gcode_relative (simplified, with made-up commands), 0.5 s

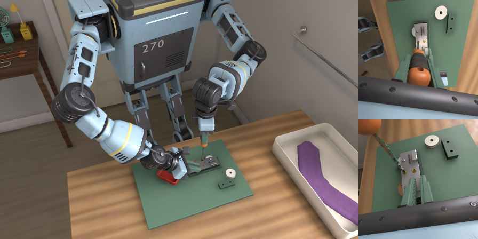R 489 -89 46, 15 75 -65, 98 -20 0, 10. L 470 -51 186, -1 1 -100, 87 -49 -2, 32. Base. Camera 993 -451 942, -61 35 -72, 51 86 -1

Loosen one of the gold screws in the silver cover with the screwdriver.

T1 G91 G1 X0.0 Y0.0 Z0.0 A0.0 B0.0 C0.0 S0.1
T2 G91 G1 X-1.1 Y0.6 Z2.9 A-0.6 B-0.2 C-34.8 S0.2
